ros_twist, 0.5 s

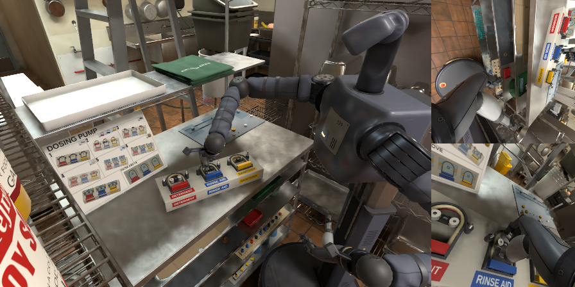R 539 -171 81, 0 0 -100, 25 -97 0, 13, tips 15 26 125, 15 66 124, 7 44 68, -10 41 61, -22 40 55. L 193 176 102, -13 -99 -5, -51 3 86, 96, tips 15 12 123, 21 -106 124, 4 -106 125, -13 -107 122, -28 -104 102. Base. Camera 531 670 771, -4 -83 -56, -100 6 -1

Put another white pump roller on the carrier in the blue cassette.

right_twist: {linear: {x: -0.016, y: -0.038, z: 0.039}, angular: {x: 0.00, y: 0.00, z: 0.02}}
right_gripper: {position: 0.015}
right_thumb: {thumb_x: 0.000, thumb_y: 0.000, thumb_z: 0.000}
right_index: {index_x: 0.000, index_y: -0.002, index_z: 0.000}
right_middle: {middle_x: -0.002, middle_y: 0.002, middle_z: 0.007}
right_ring: {ring_x: -0.002, ring_y: 0.001, ring_z: 0.007}
right_little: {little_x: 0.000, little_y: 0.001, little_z: 0.007}
left_twist: {linear: {x: 0.000, y: 0.000, z: 0.000}, angular: {x: 0.00, y: 0.00, z: 0.00}}
left_gripper: {position: 0.096}
left_thumb: {thumb_x: 0.000, thumb_y: 0.000, thumb_z: 0.000}
left_index: {index_x: 0.000, index_y: 0.000, index_z: 0.000}
left_middle: {middle_x: 0.000, middle_y: 0.000, middle_z: 0.000}
left_ring: {ring_x: 0.000, ring_y: 0.000, ring_z: 0.000}
left_little: {little_x: 0.000, little_y: 0.000, little_z: 0.000}
cmd_vel: {linear: {x: 0.000, y: 0.000}, angular: {z: 0.000}}
